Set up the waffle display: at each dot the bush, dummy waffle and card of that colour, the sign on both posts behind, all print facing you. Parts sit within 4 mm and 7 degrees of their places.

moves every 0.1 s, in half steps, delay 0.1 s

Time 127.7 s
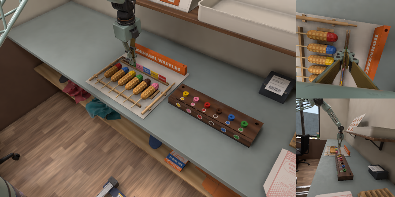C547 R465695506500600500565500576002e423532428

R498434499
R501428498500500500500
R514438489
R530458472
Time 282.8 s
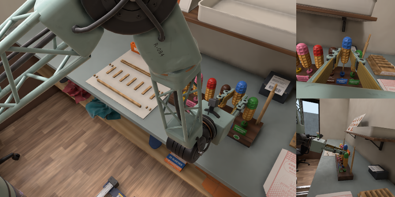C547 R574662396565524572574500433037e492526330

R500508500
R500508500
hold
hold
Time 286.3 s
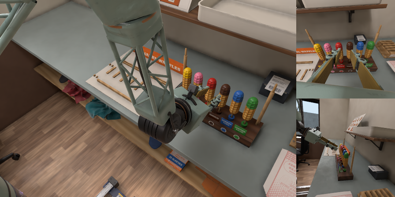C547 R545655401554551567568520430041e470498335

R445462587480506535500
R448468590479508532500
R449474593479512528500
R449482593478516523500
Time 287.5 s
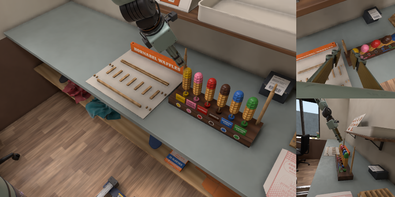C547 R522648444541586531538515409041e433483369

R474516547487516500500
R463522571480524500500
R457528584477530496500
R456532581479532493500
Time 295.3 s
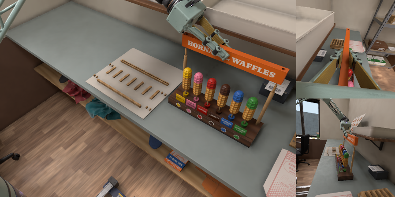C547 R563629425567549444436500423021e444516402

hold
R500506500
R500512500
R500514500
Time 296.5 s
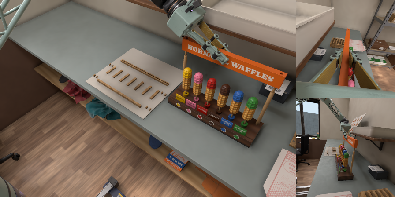C547 R563634425567550444436500423021e445519403

R500512500
R500526500
R500530500
R500526500
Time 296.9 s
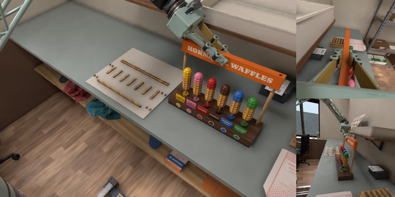C547 R564637425566550444436500423021e446521404

R500520500500498500500
R500514500
R498506499
R500502500
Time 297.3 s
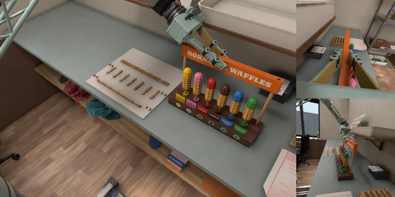C547 R563641425567549445436500423021e447523405

R500502500
hold
hold
hold
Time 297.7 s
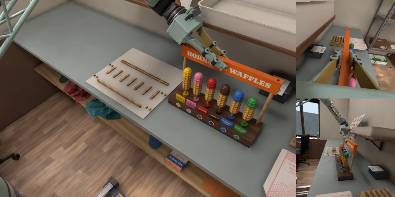C547 R563642425567550445436500423021e447523405

R500500500500500500513
hold
hold
hold
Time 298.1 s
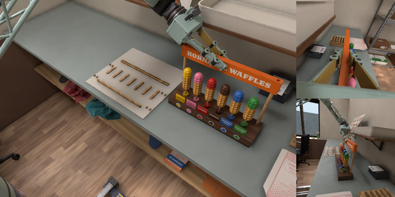C547 R563642425567550445436500423028e447523405

hold
hold
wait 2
R490492508
R476482518
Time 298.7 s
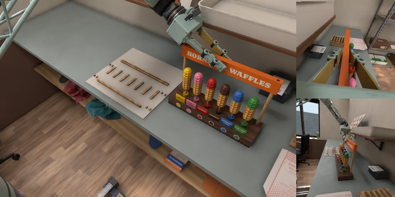C547 R563641426567550445436500423034e447522405

R463472529
R456468535500502500540
R447462544500502500540
R441456548500500500540
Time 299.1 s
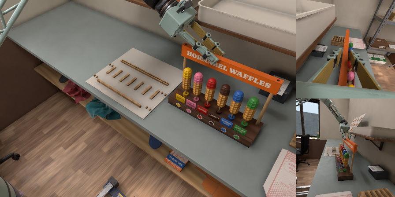C547 R553634433567550445436500423046e439518408

R447452533498500499534
R461458513
R470482493499502502500
R470506480
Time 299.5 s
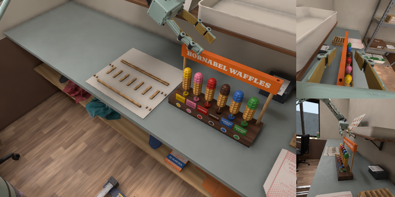C547 R544626437567549445437500423080e432512408

R469518477
R466516478
R468504488
R476498496
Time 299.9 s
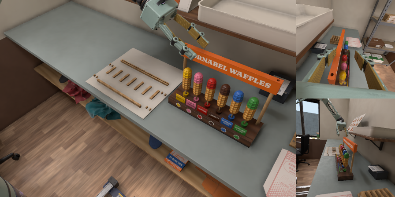C547 R537629433568549445437500422080e429509407

R485496500
hold
hold
hold
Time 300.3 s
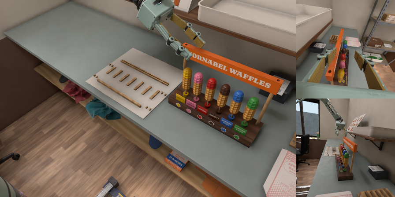C547 R535629433567550445436500423080e428508407

hold
hold
hold
hold
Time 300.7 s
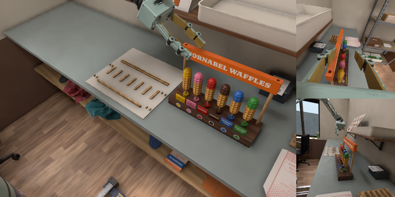C547 R535629433567550444436500423080e428508407

hold
hold
hold
hold
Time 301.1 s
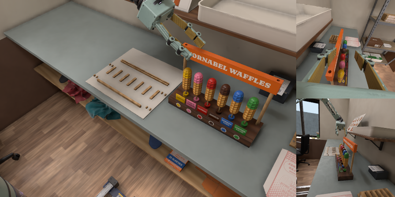C547 R535629433567550444436500423080e428508407

done
